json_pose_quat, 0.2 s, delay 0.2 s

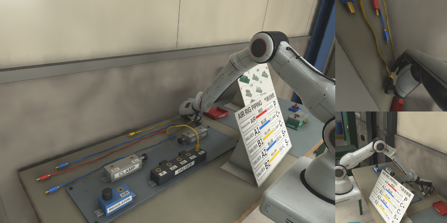R 802 -241 4, 11 -66 -74, 99 17 0, 11, tips 23 44 155, 24 91 157, 9 61 105, -14 57 94, -30 55 85. Base. Camera 6 741 627, 65 -63 -42, -68 -73 5
{"arm": {"position": [0.802, -0.241, 0.004], "rotation": [0.274, 0.603, 0.712, -0.231], "gripper": 0.011, "thumb": [0.023, 0.044, 0.155], "index": [0.024, 0.091, 0.157], "middle": [0.009, 0.061, 0.105], "ring": [-0.014, 0.057, 0.094], "little": [-0.030, 0.055, 0.085]}, "base": [0.000, 0.000, 0.000]}

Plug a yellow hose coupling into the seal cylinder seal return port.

{"arm": {"position": [0.800, -0.241, -0.001], "rotation": [0.271, 0.603, 0.713, -0.233], "gripper": 0.004, "thumb": [0.025, 0.048, 0.155], "index": [0.026, 0.084, 0.157]}}
